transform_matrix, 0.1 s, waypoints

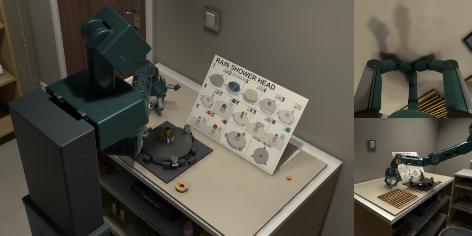R 581 393 9, 0 0 -100, -99 -17 0, 11, tips 0 -14 136, 12 7 136, -12 7 136. Base. Camera -505 -732 1171, 58 54 -61, 69 -72 3
matrix: 0.170 -0.985 -0.001 0.581 -0.985 -0.170 -0.003 0.393 0.003 0.002 -1.000 0.009; gripper: 0.011; thumb: 0.000 -0.014 0.136; index: 0.012 0.007 0.136; middle: -0.012 0.007 0.136
base: 0.000 0.000 0.000

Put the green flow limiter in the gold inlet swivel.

matrix: 0.160 -0.987 -0.001 0.581 -0.987 -0.160 -0.003 0.393 0.003 0.001 -1.000 0.039; gripper: 0.000; thumb: 0.000 -0.013 0.135; index: 0.010 0.006 0.134; middle: -0.009 0.005 0.134
